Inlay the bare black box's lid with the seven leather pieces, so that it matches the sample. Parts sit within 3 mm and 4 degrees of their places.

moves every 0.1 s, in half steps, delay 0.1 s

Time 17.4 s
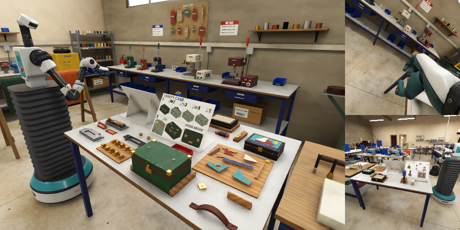C522 R353586701511596525567474570016t517525606i517569607m506544574r490540566l479539560e300608633

B549507477
B550507476
B551507475
B553507474
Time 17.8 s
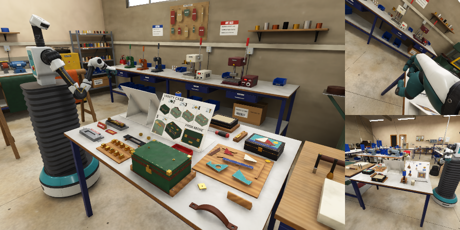C522 R368586710513596524572474565016t517525606i517569607m506544574r490540566l479539560e311608646

B553507474
B553507474
B552507475
B552507475
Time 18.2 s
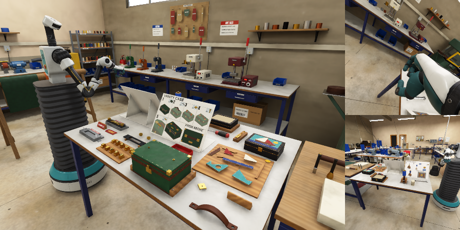C522 R383586716515596523576474560016t517525606i517569607m506544574r490540566l479539560e320608655

B549506476
B547506477
B546506478
B543506480
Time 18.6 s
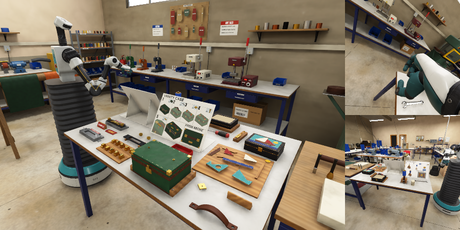C522 R400586723516596522580474554016t517525606i517569607m506544574r490540566l479539560e335608668

B539506481
B535505483
B532505485
B528504486
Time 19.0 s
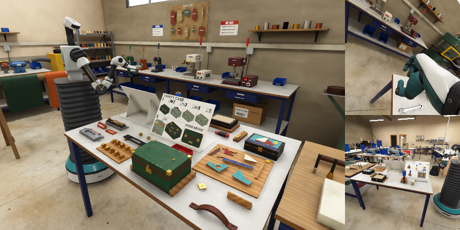C522 R413586727517596521583474549016t517525606i517569607m506544574r490540566l479539560e344608675

B523503488
B519503491
B514502493
B510501495
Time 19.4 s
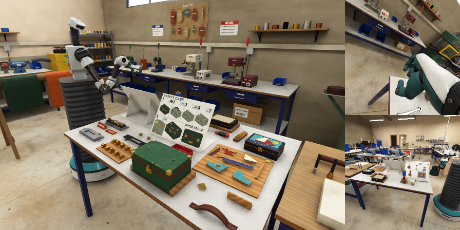C522 R419586729518596520585475547016t517525606i517569607m506544574r490540566l479539560e349608679

hold
hold
hold
hold
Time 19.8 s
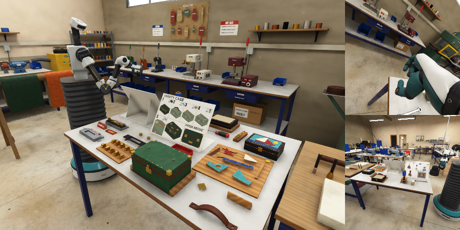C522 R420586728518596520585474547016t517525606i517569607m506544574r490540566l479539560e350608679

hold
hold
hold
B501501499
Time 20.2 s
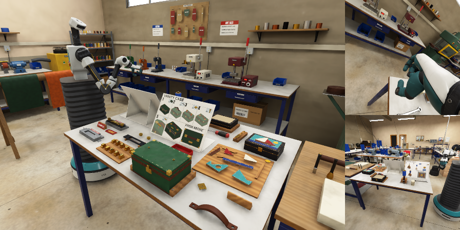C522 R420586729518596520585474547016t517525606i517569607m506544574r490540566l479539560e350608680

B504502497
B506504495
B508506493
B510507492
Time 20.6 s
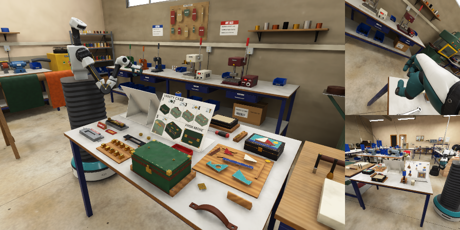C522 R421586729518596520585474546016t517525606i517569607m506544574r490540566l479539560e350608681

B513509490
B515510488
B517512486
B519513484
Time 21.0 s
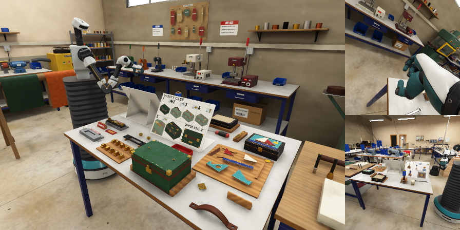C522 R424586731519596519587474542016t517525606i517569607m506544574r490540566l479539560e352608686

B521514483
B523516481
B525517479
B528518477
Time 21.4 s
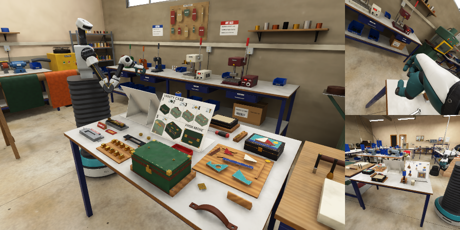C522 R429586734520596518589474537016t517525606i517569607m506544574r490540566l479539560e355608693

B530520476
B531521475
B533522474
B535524472
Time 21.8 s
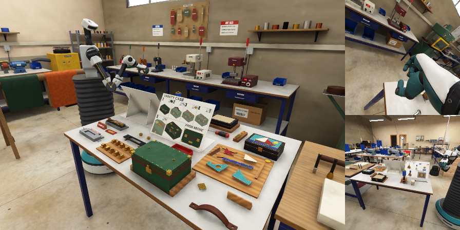C522 R437586737521596517592474531016t517525606i517569607m506544574r490540566l479539560e359608702

B537525470
B539525468
B541526467
B541527466
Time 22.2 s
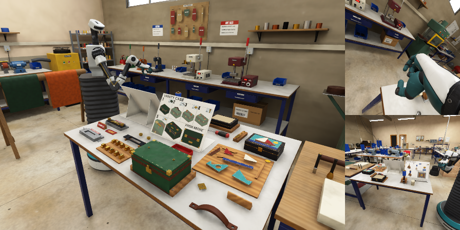C522 R446586741523596514594474522016t517525606i517569607m506544574r490540566l479539560e366608713

B543529465
B545530463
B546530463
B548531462
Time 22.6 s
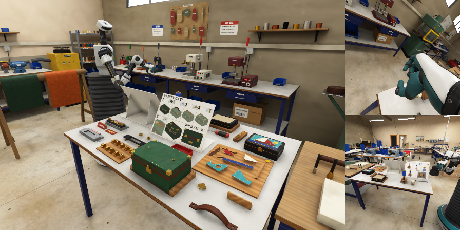C522 R456586743524596512596474513016t517525606i517569607m506544574r490540566l479539560e372608721

B549532461
B551533459
B552533458
B552533458
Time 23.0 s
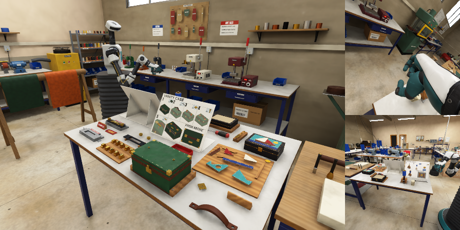C522 R471586746526596509597474500016t517525606i517569607m506544574r490540566l479539560e386608736

B552534458
B554535456
B555535456
B556536455
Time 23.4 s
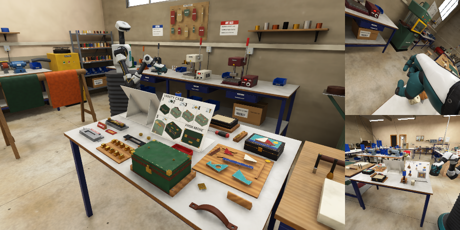C522 R482586746526596506596474489016t517525606i517569607m506544574r490540566l479539560e395608745

B557537455
B556536455
B557536454
B557537454
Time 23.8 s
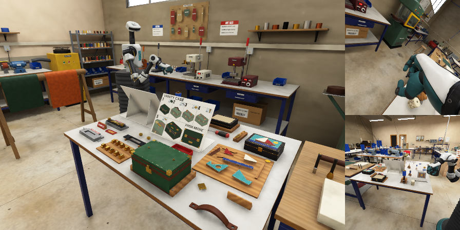C522 R499586744527596502593474474016t517525606i517569607m506544574r490540566l479539560e415608757

B557537454
B557537454
B557537454
B558537454
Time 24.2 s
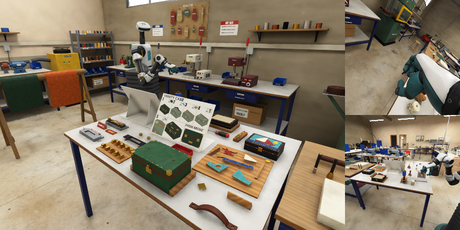C522 R512586741527596499589474463016t517525606i517569607m506544574r490540566l479539560e427608763

B558537453
B557536454
B557536454
B557536455
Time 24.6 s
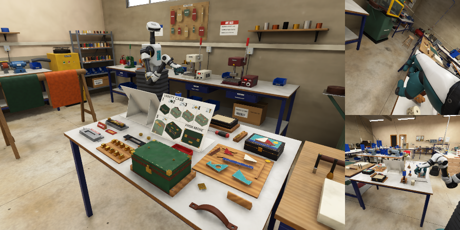C522 R526586735527596495584474451016t517525606i517569607m506544574r490540566l479539560e445608769

B556536455
B555536455
B555536456
B554535457
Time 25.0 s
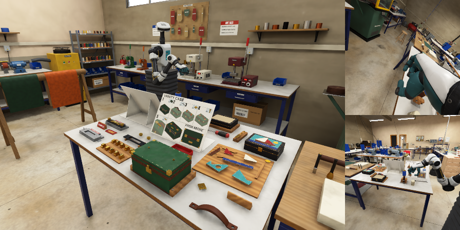C522 R538586728526596491576474441016t517525606i517569607m506544574r490540566l479539560e463608772

B553534457
B552533458
B551533459
B550532460
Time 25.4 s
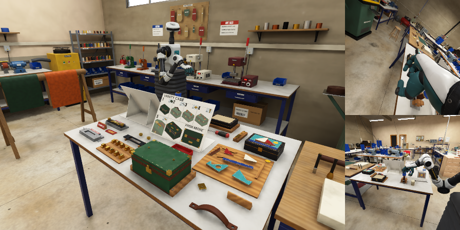C522 R549586720524596488568474432016t517525606i517569607m506544574r490540566l479539560e480607773

B548532461
B546531462
B546530463
B545529464
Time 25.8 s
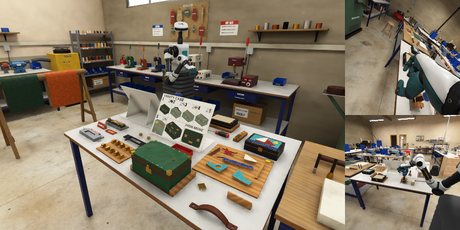C522 R559586710523596485559474423016t517525606i517569607m506544574r490540566l479539560e500608772

B542528466
B541527466
B540526468
B538525470
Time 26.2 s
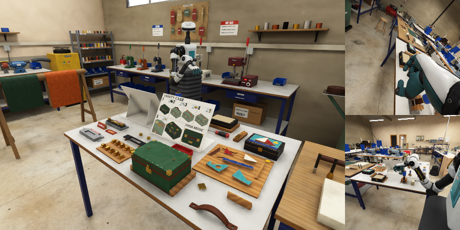C522 R566586701521596483551474418016t517525606i517569607m506544574r490540566l479539560e513608769

B536524471
B534522472
B532521474
B530520476
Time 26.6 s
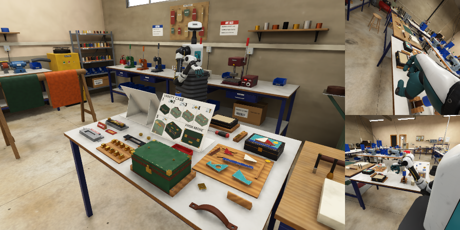C522 R570586695520596481544474414016t517525606i517569607m506544574r490540566l479539560e521608766

B528519477
B527518478
B524517480
B522515482
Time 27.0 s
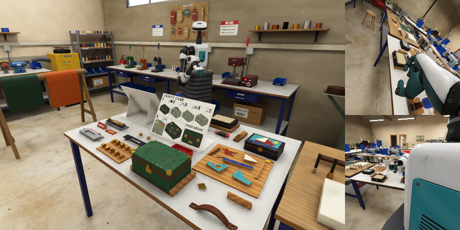C522 R574586688518596480539474411016t517525606i517569607m506544574r490540566l479539560e530608763

B520513483
B518512485
B516511487
B514509489
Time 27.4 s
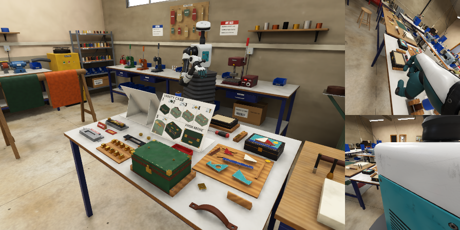C522 R576586683517596479534474409016t517525606i517569607m506544574r490540566l479539560e537608760

B511508491
B509506493
B507505494
B504503496
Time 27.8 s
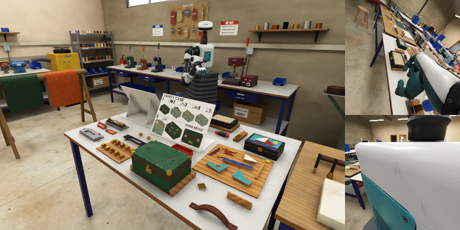C522 R577586681517596479532474409016t517525606i517569607m506544574r490540566l479539560e540608758

B502502498
hold
hold
hold
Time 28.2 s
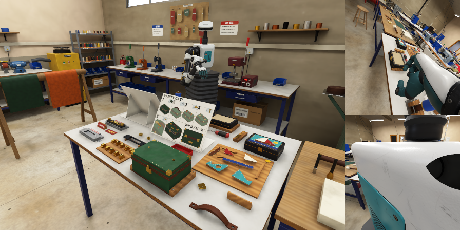C522 R577586681517596479531474409016t517525606i517569607m506544574r490540566l479539560e541608758

hold
B502500500
B505500501
B508500501
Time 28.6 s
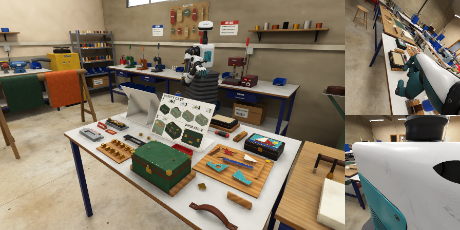C522 R578586680517596479532474409016t517525606i517569607m506544574r490540566l479539560e541608757

B512500502
B515500503
B518499503
B521499503
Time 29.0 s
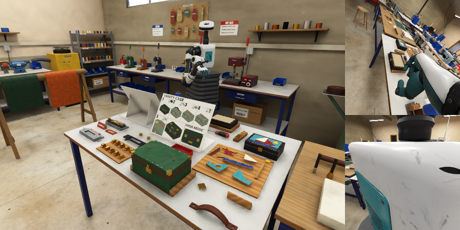C522 R581586674517596479532474409016t517525606i517569607m506544574r490540566l479539560e544608751

B525500504
B527500505
B530499505
B533499506
